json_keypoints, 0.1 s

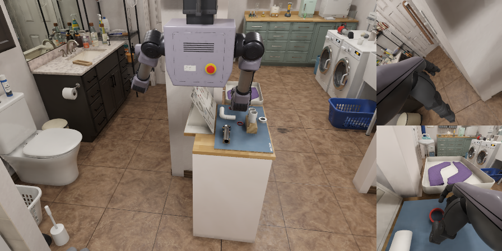R 574 -188 29, 17 52 -84, 92 -39 -6, 30, tips 16 15 109, 24 78 110, 5 43 75, -11 40 67, -27 37 60. L 592 425 264, 0 0 -100, -100 0 0, 96, tips 15 12 123, 26 -105 124, 5 -106 125, -16 -106 122, -40 -102 103. Base. Camera -1097 -103 919, 83 12 -54, 14 -99 -2
{"right": {"points": [554.0, -250.1, 129.3, 550.7, -177.9, 30.2, 597.1, -197.3, 27.3], "thumb": [15.6, 15.3, 109.1], "index": [23.7, 77.7, 110.0], "middle": [5.0, 43.5, 74.6], "ring": [-11.3, 40.1, 66.6], "little": [-27.0, 37.5, 60.0]}, "left": {"points": [592.5, 424.7, 383.6, 534.5, 424.8, 263.6, 650.5, 424.8, 263.6], "thumb": [15.0, 11.9, 123.1], "index": [25.9, -105.4, 124.4], "middle": [5.0, -106.2, 125.3], "ring": [-16.1, -106.4, 121.6], "little": [-39.7, -102.0, 103.2]}, "base": [0.0, 0.0, 0.000]}

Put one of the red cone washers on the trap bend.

{"right": {"points": [554.1, -247.9, 113.4, 551.1, -175.9, 14.2, 597.4, -195.4, 11.4], "thumb": [15.5, 14.4, 108.4], "index": [23.5, 77.8, 109.9], "middle": [5.0, 43.4, 74.6], "ring": [-11.3, 40.8, 66.2], "little": [-27.1, 36.7, 59.5]}, "left": {"points": [592.5, 424.7, 383.6, 534.4, 424.6, 263.6, 650.4, 424.7, 263.6]}}
